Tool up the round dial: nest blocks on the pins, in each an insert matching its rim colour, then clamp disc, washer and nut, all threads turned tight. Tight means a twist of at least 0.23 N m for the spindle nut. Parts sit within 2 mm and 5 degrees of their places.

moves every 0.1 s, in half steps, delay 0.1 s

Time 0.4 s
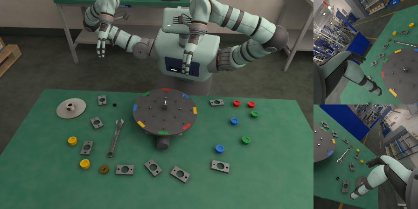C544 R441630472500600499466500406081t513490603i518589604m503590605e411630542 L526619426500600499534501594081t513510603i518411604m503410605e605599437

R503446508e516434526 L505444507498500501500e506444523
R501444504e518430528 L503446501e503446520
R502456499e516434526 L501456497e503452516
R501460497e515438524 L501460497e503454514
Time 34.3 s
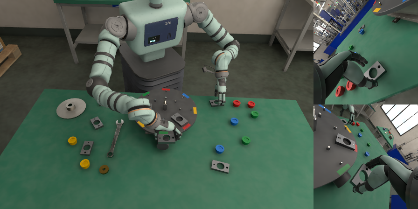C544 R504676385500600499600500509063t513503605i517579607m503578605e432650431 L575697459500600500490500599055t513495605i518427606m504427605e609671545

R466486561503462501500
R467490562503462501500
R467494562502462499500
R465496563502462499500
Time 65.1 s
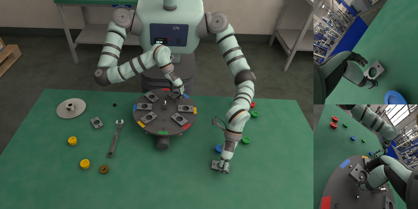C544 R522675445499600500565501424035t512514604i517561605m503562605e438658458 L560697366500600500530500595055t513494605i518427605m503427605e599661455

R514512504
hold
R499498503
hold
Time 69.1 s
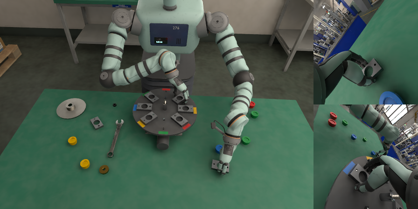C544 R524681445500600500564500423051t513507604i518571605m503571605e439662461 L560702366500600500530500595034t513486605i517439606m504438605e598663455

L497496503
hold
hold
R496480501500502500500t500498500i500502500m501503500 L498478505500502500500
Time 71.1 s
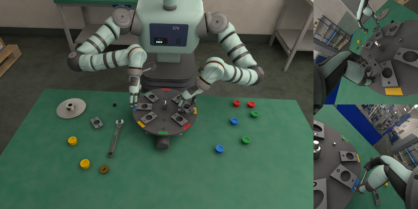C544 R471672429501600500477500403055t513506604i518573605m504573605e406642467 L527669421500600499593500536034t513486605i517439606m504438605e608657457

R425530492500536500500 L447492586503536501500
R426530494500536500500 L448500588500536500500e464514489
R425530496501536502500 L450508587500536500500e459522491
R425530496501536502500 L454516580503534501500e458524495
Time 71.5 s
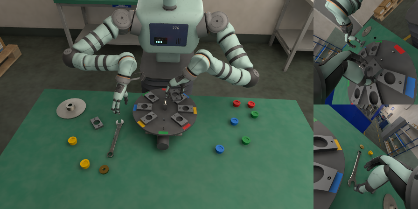C544 R454679427500600500451500413055t513506604i518573605m504573605e398643476 L516669440500600499599500510034t513486605i517439606m504438605e603658455

R425530496498536501500 L459524571503530501500e461528503
R428530500498534501500 L473528550500520500500
R427532502500534500500 L486526526500508500500
R429534503501536502500 L496516512
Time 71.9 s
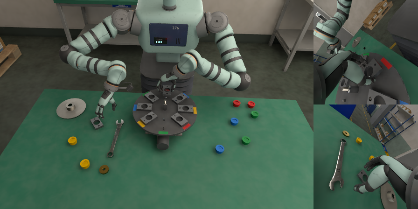C544 R435688427501600500427501432055t513506604i518573605m504573605e391642486 L508676453500600499600500491034t513486605i517439606m504438605e595665456

R434534504501534502500
R450530503498522501500
R472526504498510501500
R487516505
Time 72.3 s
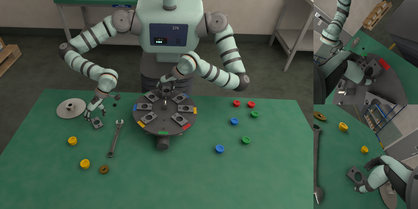C544 R424695427500600500416500446055t513506604i518573605m504573605e389643490 L508677454500600500600500491034t513486605i517439606m504438605e595666456

R499504503
R503500501
hold
hold
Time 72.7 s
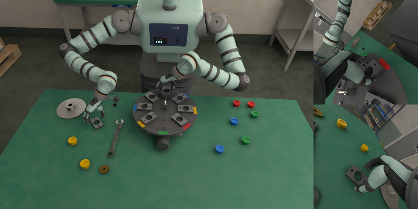C544 R423697427500600500416500446055t513506604i518573605m504573605e389644491 L508677454500600500600500491034t513486605i517439606m504438605e595666456

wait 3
R504494501 L503498501
L504498501
hold
hold
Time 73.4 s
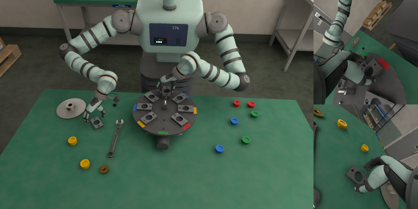C544 R424696427500600500416500446055t513506604i518573605m504573605e389644491 L508677454500600500600500491034t513486605i517439606m504438605e595666456

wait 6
L501498502
L496502499500502500500
L495502498
L497502499
L501502502
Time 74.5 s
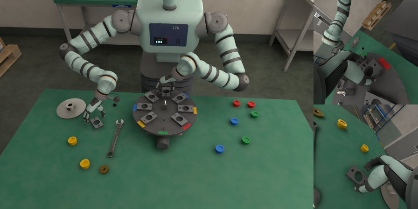C544 R424696427500600500416500446055t513506604i518573605m504573605e389644491 L507678453500600500600500490034t513486605i517439606m504438605e594666456

L503504503
L503506501
L501508502
L501508502
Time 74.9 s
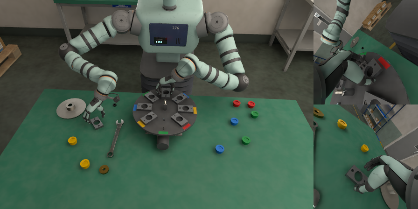C544 R424696427500600500416500446055t513506604i518573605m504573605e389644491 L507679453500600500600500491034t513486605i517439606m504438605e594667457

L503508501
L503506501
hold
hold
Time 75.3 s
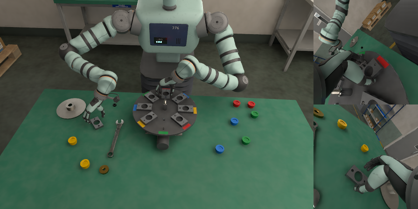C544 R424696427500600500416500446055t513506604i518573605m504573605e389644491 L507681453500600500600500490034t513486605i517439605m504438605e595669458

Re503516503
Re512548515
Re522572522
Re532582525
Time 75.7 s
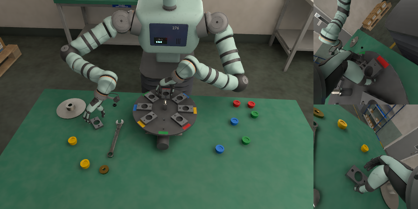C544 R424696427500600500416500446055t513506604i518573605m504573605e390649492 L507681453500600500600500490034t513486605i517439605m504438605e595669458

Re540586524
R503498501e550586523
Re558582522
Re545556514
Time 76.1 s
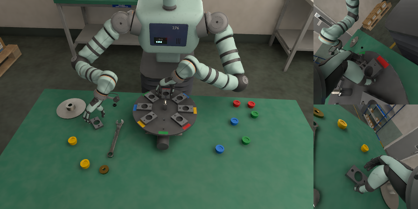C544 R424696427501600500416501446055t513506604i518573605m504573605e401671499 L507681453500600500600500490034t513486605i517439605m504438605e595669459

R501498504
hold
hold
R499508496500498500500t500504500i500497500m500497500 Lt500484497i500511497m500506498
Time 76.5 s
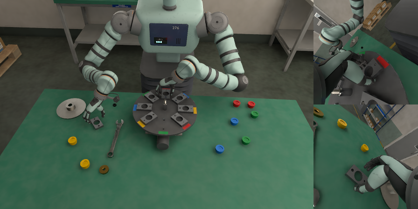C544 R424697427500600500416500446055t513506604i518573605m504573605e404674500 L507681453500600500600500490034t513486605i517439605m504438605e595669458

R498520494t500506500i500495500m500495500 L503498501t500495499i500504499m500502499
R499522498501498502500i500495500 Lt500501500i500499500m500499500
R500516500t500505500i500495500m500495500 Lt500501500i500499500m500499500
R501508502t500504500i500495500m500495500 Lt500501500i500498500m500498500
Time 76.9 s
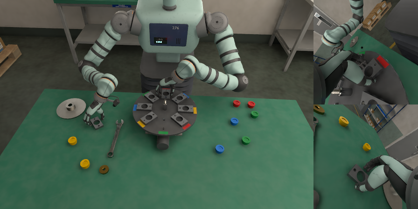C544 R423701426500600500417500445046t513510604i518569605m504569605e403674501 L507681453500600500600500490037t513487604i518438605m504438605e595669458

Rt500504500i500495500m500495500 Lt500502500i500498500m500497500
Rt500504500i500495500m500495500 Lt500505500i500493500m500494500
R503496501t500499500i500495500m500495500 L501498502t500506500i500490500m500493500
Rt500501500i500499500m499500500 Lt500503500i500490500
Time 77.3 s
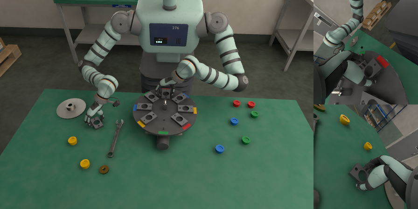C544 R423702426499600500417500445038t513513605i518563605m504564605e403674501 L507681453500600500600500490045t513491605i518433605m504433605e595669458

Rt501509499i500496499m500499499 Li500493500m500496500
Rt501518497i500492498m500497499 Li500499500
Rt502522495i500488497m500494498 Li500502500m500498500
Rm500493498 Li500503500
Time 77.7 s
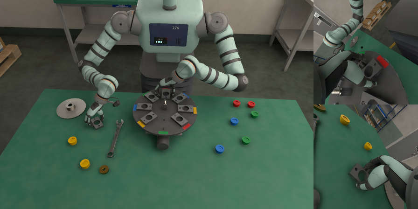C544 R423702426500600500417500445036t513515604i518563605m504563605e403674501 L507681453500600500600500490053t513493605i518426605m503429605e595669458

Ri499486497m500491498
R501494502 L503494501
R504480501500498500500 L506480500i500501500
R509464501500492500500 L514466497500496500500m500501500e509482489
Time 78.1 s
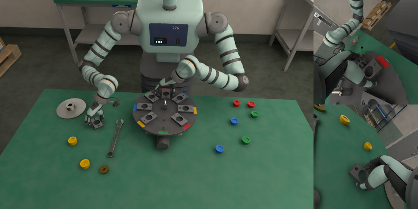C544 R423701426500600500417500444035t513515604i517562605m503562605e403674500 L508679453500600500600500491052t513493605i518428605m503428605e595667457

R518460498500480500500 L542464486500490500500e536480500
R526460495500470500500 L572470475500482500500e567478515
R532464495500464500500 L591480470500478500500e583480532
R536468494500462500500 L598492472500478500500e585486549
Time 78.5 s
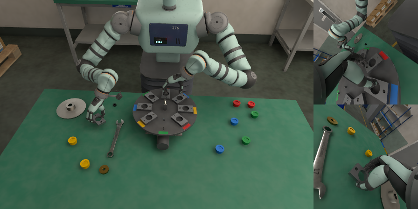C544 R427694425500600500428500431035t513515604i517562605m503562605e401671499 L518674448500600500600500501052t513493605i518429605m503429605e603664458

R538470493500462500500t500521495m500493498 L602500475500478500500e583488562
R538472493500464500500 L601504480500476500500e579488568
R538474493500464500500 L600508484499476498500e570488575
R538474493499464498500 L601512486501478497500e564490581
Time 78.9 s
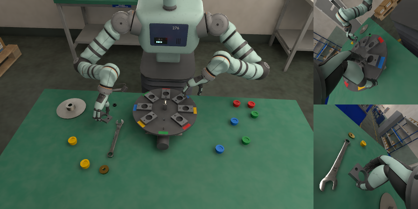C544 R436688423499600500450500413035t513515604i517562605m503562605e399667496 L541674443499600500598501518052t513493605i518429605m503429605e622661471

R538474493499464498500 L601516492500478500500e554492587
R537476491500462500500 L602520496499478498500e547494592
R537476491500462500500 L602522501499476498500e537494593
R538476493499464498500 L601522505499476498500e528498594
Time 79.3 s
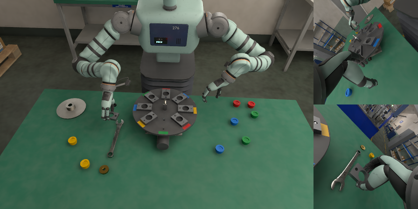C544 R444683421499600500477500403035t512515604i517562605m503563605e399665493 L563678441499600500594501535052t513493605i518429605m503429605e634659491

R538478493499464498500 L601522511501478497500e519502591
R540478493500464500500 L598522515502478499500
R540480493500464500500 L598524519500476500500
R542482492500464500500 L600524525499476498500e495506584
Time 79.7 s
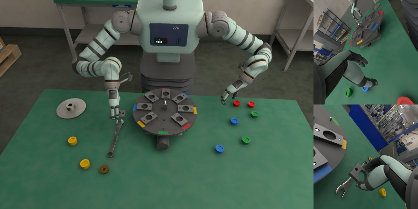C544 R453679419499600500505500400035t512515604i517562605m503563605e400663489 L585683443499600500586501550052t513493605i518429605m503429605e639659512

R542484492500464500500 L599522529499476498500e489508578
R541486490499462498500 L596522532501476497500e485506573
R541488490499462498500 L590524534501478497500e482506563
R540490493500464500500 L581526533499480498500e481508555
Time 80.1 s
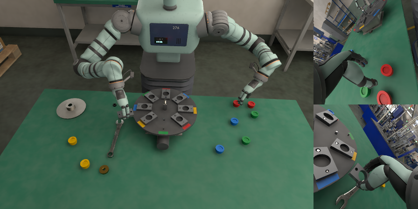C544 R464676416499600500537500407035t512515604i517562605m503563605e404662482 L609689450499600500575501566052t513493605i518429605m503429605e636661534

R542490492500464500500 L558526526499486498500e483510538
R542492492499464498500 L534524518502494499500e487512517
R542494492499464498500 L516516509502498499500
R542494492500464500500 L503506503
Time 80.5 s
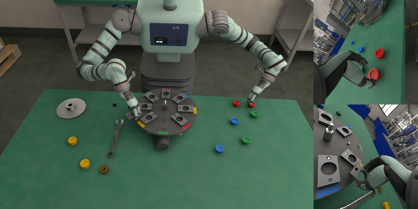C544 R472675414500600500558500419035t512515604i517562605m503563605e408662478 L618694453499600500571501571052t513493605i518429605m503429605e634662539

R542494492500464500500 L499500503
R542494492500464500500
R542494492500464500500e537500472 L499498503
R542494492499462498500
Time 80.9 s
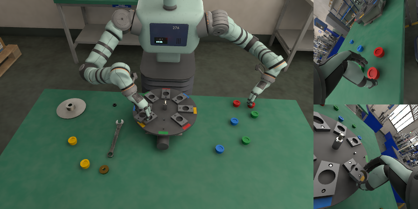C544 R483674411499600500581501441035t512515604i517562605m503563605e416661470 L618695453500600500570500571052t513493605i518429605m503429605e633663539

R542494492499462498500
R542494492500464500500
R542496492500464500500
R542496492500464500500
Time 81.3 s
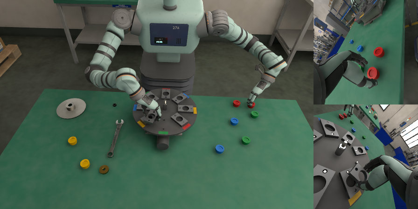C544 R492674409499600500593501464035t512515604i517562605m503563605e423659465 L618695453500600500570500571052t513493605i518429605m503429605e633663539

R541498490500464500500
R540500493499466498500
R532508495499478498500
R522514497498490501500
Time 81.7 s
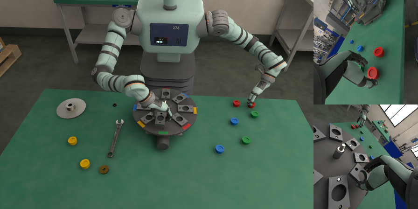C544 R501674407500600501599500489035t512515604i517562605m503563605e432656459 L618695453500600500570500571052t513493605i518429605m503429605e633663539

R510510499
R503502501
hold
hold
hold
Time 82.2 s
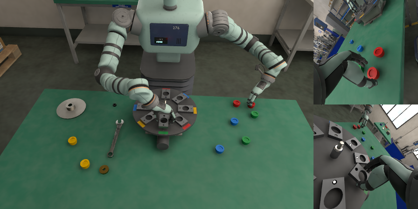C544 R504677406499600500600501491035t512515604i517562605m503563605e436657458 L618695453500600500570500571052t513493605i518429605m503429605e633663539

hold
R496496501 L496496501
R494496502
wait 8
R499498503
R500498500500498500500
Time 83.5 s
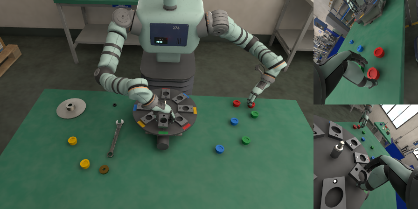C544 R503677406499600500600501491035t512515604i517562605m503563605e436657458 L618695453500600500570500571052t513493605i518429605m503429605e633663539

R502500499
hold
R499502503
R499506503
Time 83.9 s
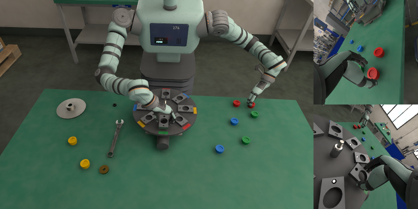C544 R504677406499600500600501492035t512515604i517562605m503563605e436657458 L618695453500600500570500571052t513493605i518429605m503429605e633663539

R499506503e510510503
R498506501
R498508501
R499508503
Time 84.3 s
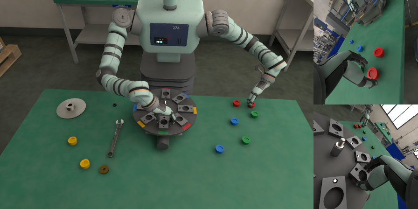C544 R504680406499600500600501492035t512515604i517562605m503563605e437659459 L618695453500600500570500571052t513493605i518429605m503429605e633663539

R497504503
R497500503
hold
hold
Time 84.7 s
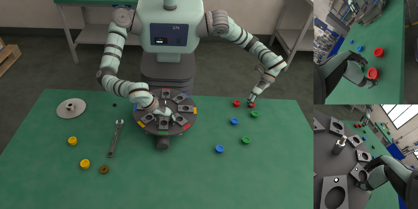C544 R504681406499600500600501492035t512515604i517562605m503563605e437659459 L618695453500600500570500571052t513493605i518429605m503429605e633663539

R499498503t501517497i500489498m500494499 L500508500t499498500i500502500m500502500
Rt500506499i500496499m500498499 L502520499t499495500i500505500m500505500
Rt500499500i500501500m500501500 L500522500
Rt500499500 L499516503t500495500i500505500m500505500
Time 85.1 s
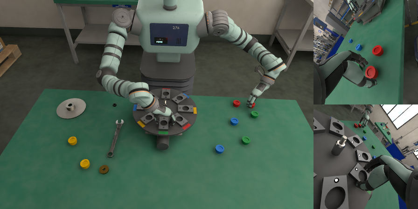C544 R504681406499600500600501492036t512514604i517563605m503563605e437659459 L618698453500600500570500571046t512490605i518432605m504432605e632664539

Rt500499500i500502500m500502500 L499508503t500496500i500505500m500505500
Rt500498500i500502500m500503500 Lt500496500i500505500m500505500
Rt500495500i500505500m500505500 Lt500496500i500505500m500505500
Rt500494500i500506500m500506500 Lt500496500i500505500m500505500
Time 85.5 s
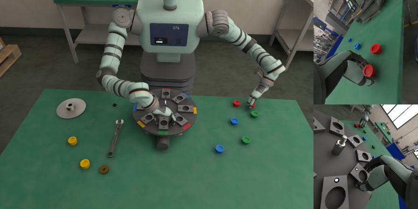C544 R504681406499600500600501492041t512512604i517565605m503566605e437659459 L618700453500600500570500571035t512485605i518437605m504437605e631666539

Rt500496500 Lt500496500i500506500m500505500
Lt500501500i500501500m500505500
Ri501501500 Lt501492499i500504499m500501500
Lt501484497i500509498m500502499
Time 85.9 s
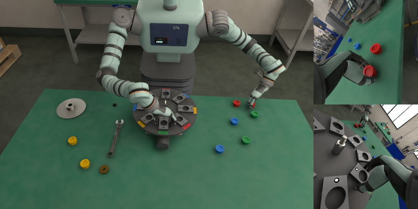C544 R504681406499600500600501492051t512507605i517570605m503571605e437659459 L618700453500600500570500571032t513485605i518441606m503442606e631666539

Lt502477494i500513496m500504498
Lm500506497
R497494503 L496494501t502479494i499515496m500508497
R492480503500502500500 L494478500
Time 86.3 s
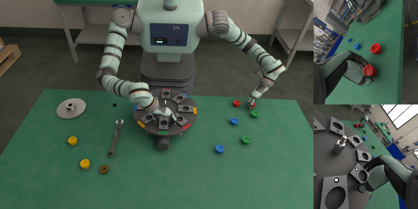C544 R504681406499600500600501492051t512507604i518571605m503571605e437659459 L618700453500600500570500571029t512482604i519441605m503441605e631666539

R484464501499506498500 L484462497
R457462498499516498500 L457454485
R428470495500528500500 L429450472e519490457
R413484494500534500500 L414456464e518496441
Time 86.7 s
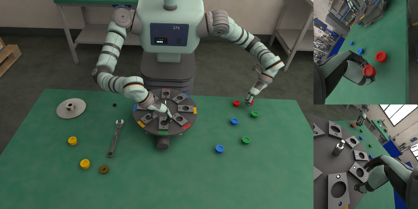C544 R497675406500600500599500483051t512507604i518571605m503571605e433657459 L612693450500600500570500571028t512482604i518441605m503441605e634662537

R407494494502536499500 L406464461e516496431
R409500495502536499500 L406468461e515494421
R409504495500536500500 L406468461e509494410
R409508495500536500500 L404468461e502496402
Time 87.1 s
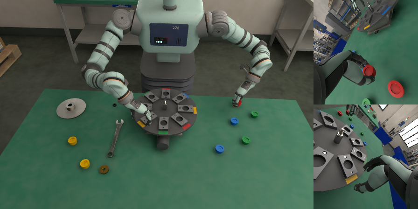C544 R475674404500600500588500453051t512507604i518571605m503571605e416658468 L589684440500600500570499571028t512482604i518441605m503441605e638661517

R409512495500534500500 L404466461e495494394
R411516495500534500500 L404468461e485496389
R411518493500536500500 L403468459e471498385
R411518495500536500500 L403468459e458498385
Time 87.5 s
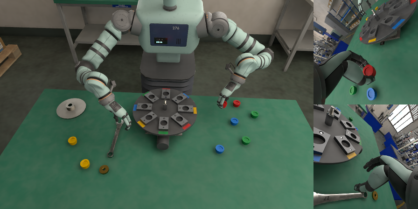C544 R457677402501600500575500434051t512507604i518571605m503571605e408660475 L570679433500600500570499571028t512482604i518441605m503441605e637659500

R412518497499536503500 L404468461e447500389
R412518497499536503500 L403470459e435502393
R413518494500534500500 L403474459e427502400
R413520494500534500500 L401480460e418502410
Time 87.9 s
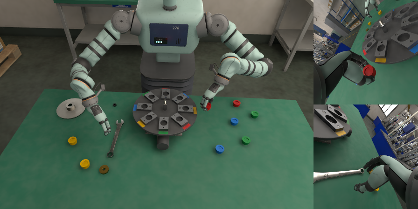C544 R435683401501600500551500414051t512507604i518571605m503571605e400661486 L546672422500600500570500571028t512482604i518441605m503441605e622658470

R413520494501536502500 L401486458e413502420
R413518494501536502500 L403494459498500501500e412504435
R414518496498536501500 L412502465e415508449
R416518497498534501500 L436510475e435512472
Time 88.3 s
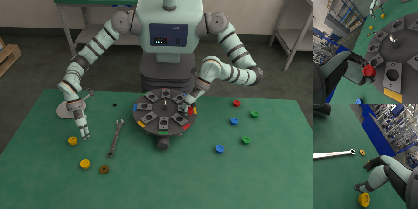C544 R418687399501600500529500404051t512507604i518571605m503571605e398661490 L528671414500600500570500571028t512482604i518441605m503441605e608658458

R423522497501532502500 L464516487
R444522498501522502500 L485510494
R470520500
R487512500499502503500
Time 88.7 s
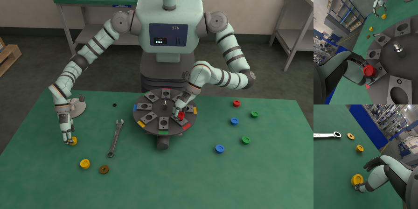C544 R403693399501600501510501401051t512507604i518571605m503571605e396662493 L520674411500600500570500571028t512482604i518441605m503441605e599660454

R498504501
R503500501 L501498502
hold
hold
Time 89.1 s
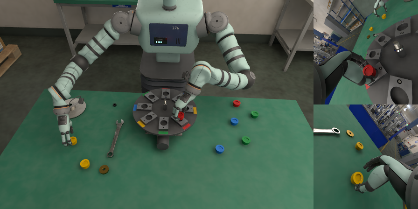C544 R402695398500600500510500400051t512507604i518571605m503571605e397662494 L520674411500600500570500571028t512482604i518441605m503441605e599661454

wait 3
R505494502 L503496503
L505496502
hold
R503496501
